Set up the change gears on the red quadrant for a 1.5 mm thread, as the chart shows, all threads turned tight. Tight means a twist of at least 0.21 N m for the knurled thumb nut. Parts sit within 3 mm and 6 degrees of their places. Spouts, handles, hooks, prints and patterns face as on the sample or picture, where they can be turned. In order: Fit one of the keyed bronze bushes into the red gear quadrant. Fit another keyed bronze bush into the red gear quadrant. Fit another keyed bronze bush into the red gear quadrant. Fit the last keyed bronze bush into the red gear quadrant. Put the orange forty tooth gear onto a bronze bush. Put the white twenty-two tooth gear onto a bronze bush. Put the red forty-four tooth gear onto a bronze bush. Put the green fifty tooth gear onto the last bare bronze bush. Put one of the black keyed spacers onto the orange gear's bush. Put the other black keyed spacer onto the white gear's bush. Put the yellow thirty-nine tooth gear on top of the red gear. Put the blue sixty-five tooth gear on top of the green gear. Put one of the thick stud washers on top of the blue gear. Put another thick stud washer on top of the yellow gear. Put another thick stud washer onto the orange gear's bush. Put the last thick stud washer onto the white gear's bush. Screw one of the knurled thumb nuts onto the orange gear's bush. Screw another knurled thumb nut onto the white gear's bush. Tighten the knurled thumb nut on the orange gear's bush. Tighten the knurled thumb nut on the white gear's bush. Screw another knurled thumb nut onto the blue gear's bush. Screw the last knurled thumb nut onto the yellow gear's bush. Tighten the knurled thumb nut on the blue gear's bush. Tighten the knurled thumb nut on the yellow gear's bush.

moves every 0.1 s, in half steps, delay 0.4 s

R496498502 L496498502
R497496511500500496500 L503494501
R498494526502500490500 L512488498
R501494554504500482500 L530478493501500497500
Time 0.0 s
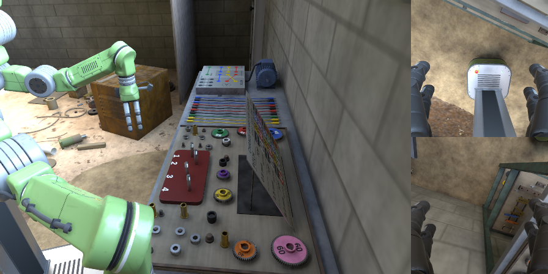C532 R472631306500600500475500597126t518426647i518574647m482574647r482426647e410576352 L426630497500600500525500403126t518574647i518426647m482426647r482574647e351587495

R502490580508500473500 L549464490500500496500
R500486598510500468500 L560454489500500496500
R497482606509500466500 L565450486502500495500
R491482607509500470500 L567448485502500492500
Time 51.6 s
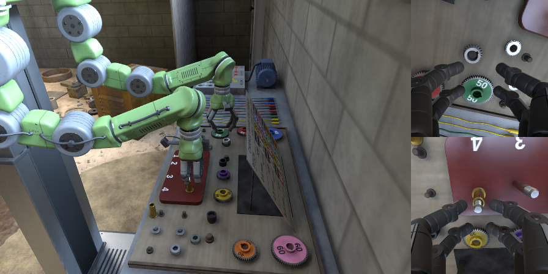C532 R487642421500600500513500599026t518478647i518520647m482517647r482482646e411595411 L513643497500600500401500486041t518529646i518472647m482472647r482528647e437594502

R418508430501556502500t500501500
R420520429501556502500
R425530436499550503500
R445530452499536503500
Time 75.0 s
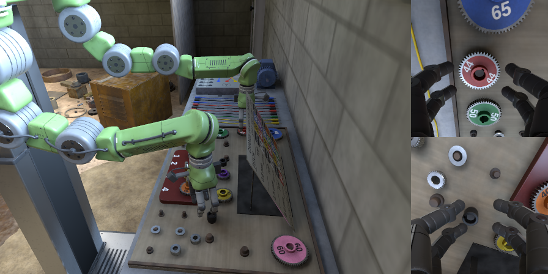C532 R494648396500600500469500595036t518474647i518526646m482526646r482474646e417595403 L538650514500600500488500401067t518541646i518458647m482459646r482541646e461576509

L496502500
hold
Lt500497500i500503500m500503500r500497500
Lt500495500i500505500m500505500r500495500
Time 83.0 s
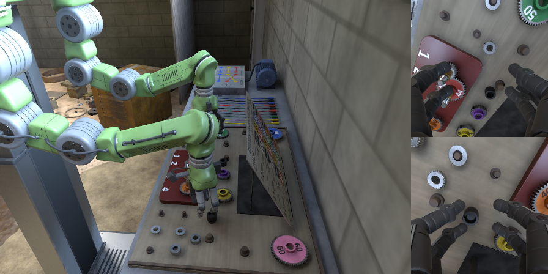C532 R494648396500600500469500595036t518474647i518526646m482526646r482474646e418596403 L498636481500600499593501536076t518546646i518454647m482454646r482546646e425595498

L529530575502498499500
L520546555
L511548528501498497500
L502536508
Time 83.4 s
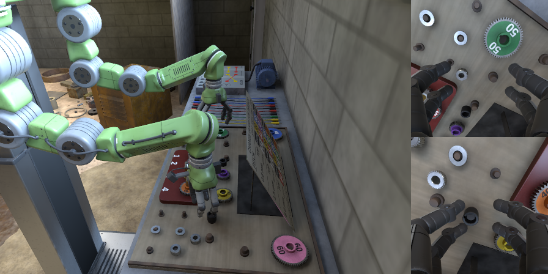C532 R494648396500600500469500595036t518474647i518526646m482526646r482474646e418596403 L506638501499600499593501538076t518546646i518454647m482454646r482546646e431593504

L497520499
hold
hold
hold
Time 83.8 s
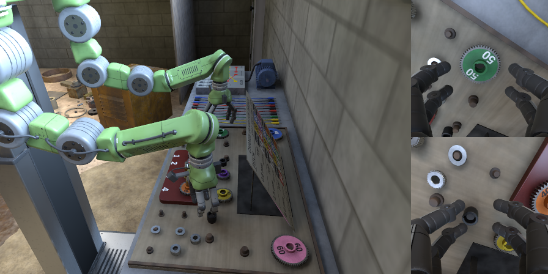C532 R494648396500600500469500595036t518474647i518526646m482526646r482474646e418596403 L512646514499600499592501539076t518546646i518454647m482454646r482546646e436596508

L497508499
L497518499
L497530499
L497536499
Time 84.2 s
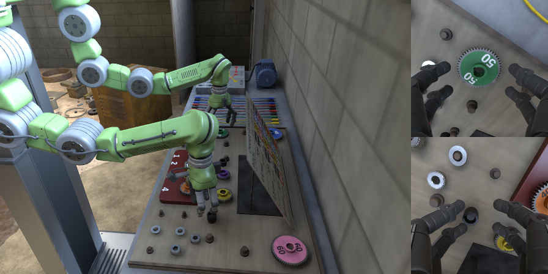C532 R494647396500600500469500595036t518474647i518526646m482526646r482474646e418596403 L511649514500600500592500539076t518546646i518454647m482454646r482546646e435598508

L497532499
L498522501
L498510501
hold
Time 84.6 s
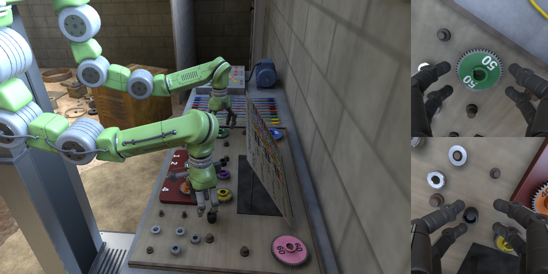C532 R494648396500600500469500595036t518474647i518526646m482526646r482474646e418596403 L511653514500600500592500539076t518546646i518454647m482454646r482546646e435599508

L497502499
Lt500496500i500503500m500503500r500497500
Lt500494500i500505500m500505500r500495500
hold
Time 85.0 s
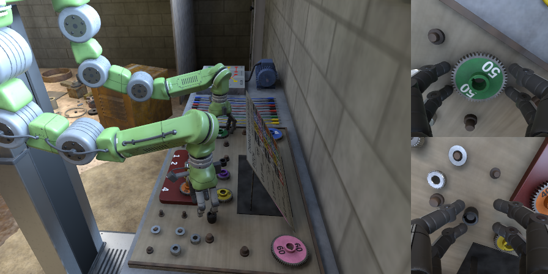C532 R494647396500600500469500595036t518474647i518526646m482526646r482474646e418596403 L512658514500600500592500539076t518546646i518454646m482454646r482546646e434601508

Lt500495500i500505500m500506500r500494500
Lt500495500i500506500m500505500r500495500
Lt500499500m500505500r500495500
Lt500501500i500505500m500505500r500495500
Li500505500r500495500
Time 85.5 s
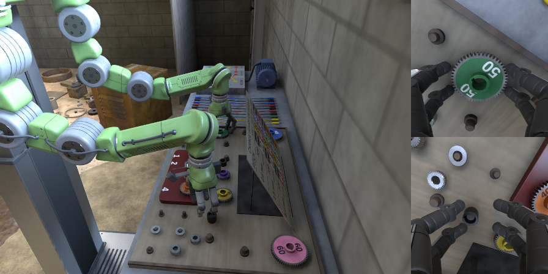C532 R494647396500600500469500595036t518474647i518526646m482526646r482474646e418596403 L511658514500600500592500539069t518540646i518455646m482457646r482544646e434601508

Li500505500m500500501r500495500
Li500505500
Lt500495500i500507500m500507500r500493500
Lt500483497i500524495m500525495r500476495
Lt500472493i500539488m500541488r500461488
Lt500469491i500545484m500544484r500456484
Lt500470491i500544485m500543485
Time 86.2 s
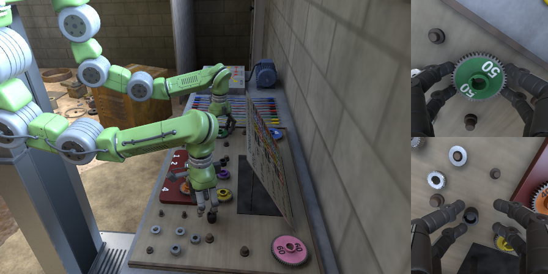C532 R494647396500600500469500595036t518474647i518526646m482526646r482474646e418596403 L512658514500600500592500539064t518540646i518459646m482459647r482539646e434601508

hold
hold
hold
hold
hold
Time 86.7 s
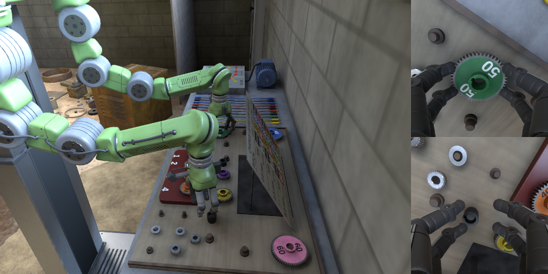C532 R494647396500600500469500595036t518474647i518526646m482526646r482474646e418596403 L512658514500600500592500539059t519536646i518462646m482462646r482537646e434601508

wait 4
L497498499
L497486499
L497472499
L498460501
L498458501
L497472499
hold
hold
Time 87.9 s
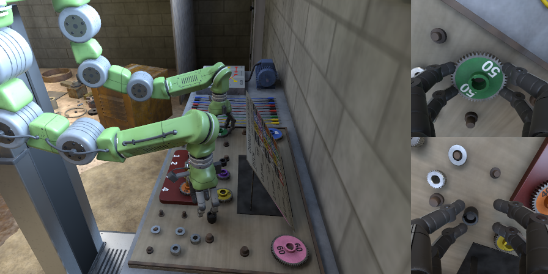C532 R494648396500600500469500595036t518474647i518526646m482526646r482474646e418596403 L511657514500600500592500539059t519536646i518462646m482462646r482537646e434601508

hold
L497478499
L494458494500504500500
L487442471500508500500
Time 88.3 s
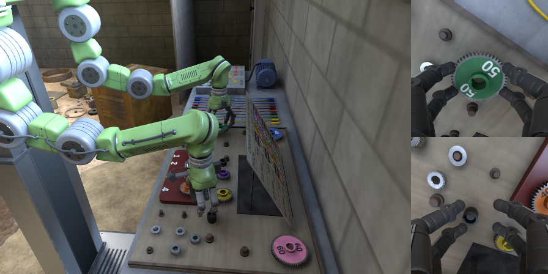C532 R494647396500600500469500595036t518474647i518526646m482526646r482474646e418596403 L511651514500600500592500539059t520536646i518462646m482462646r482537646e435599508

L475440445500510500500
Re504502500 L465452421500514500500e479478473
Re504504500 L458468404501518502500e471484468
L454478396501520502500
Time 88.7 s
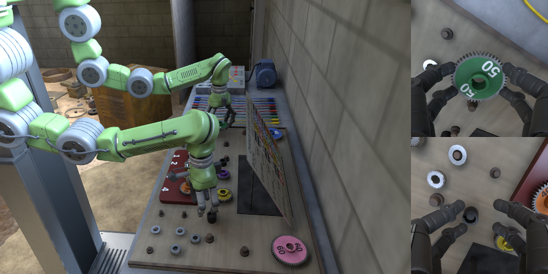C532 R494648396500600500469500595036t518474647i518526646m482526646r482474646e418596403 L511647513500600500592500538059t520536646i518462646m482462646r482537646e435597508

L454482396498520501500i501543485m501542485r501457484
L455482397498520501500i501543485m501542485r501457484
L455482399498522501500i501543485m501542485r501457484
L455482399498522501500i501544485m501542485r501458484
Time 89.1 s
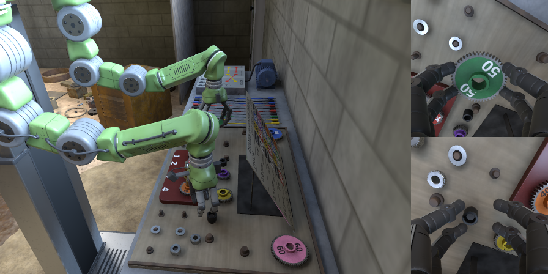C532 R494647396500600500469500595036t518474647i518526646m482526646r482474646e418596403 L505637498500600500596500528059t520536646i518462646m482462646r482537646e430593503

L456482396498522501500i502544485m502542485r502458484
L456482396500520500500i502543485m502542485r502458484
L456482401500518500500i502543485m502542485r502457484
L457488405498516501500i502543485m502542485r502457484
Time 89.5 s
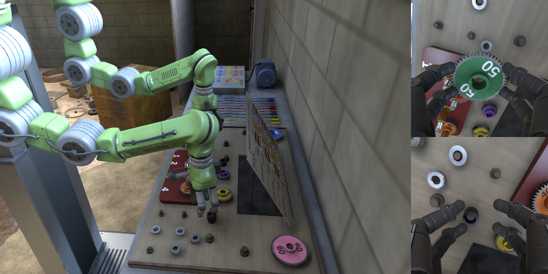C532 R494648396500600500469500595036t518474647i518526646m482526646r482474646e418596403 L496634476500600500599500513059t520536646i518462646m482462646r482537646e424593496

L462496416498512501500i502543485m502542485r502458484
L471512436498510501500i502544485m502542485r502458484
L481528460i502543485m502542485r502458484
L491536482497504499500i502543485m502542485r502457484
